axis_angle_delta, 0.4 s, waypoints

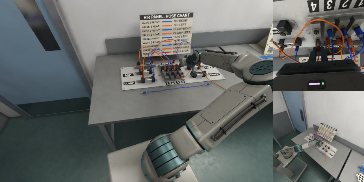R 584 -406 96, 63 -11 -77, 16 99 -1, 13. Base. Camera -3 127 657, 61 -19 -77, -30 -96 0

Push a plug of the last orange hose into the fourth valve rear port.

position: -0.1 0.0 -1.9; gripper: 0.0
base: 0.0 0.0 0.0
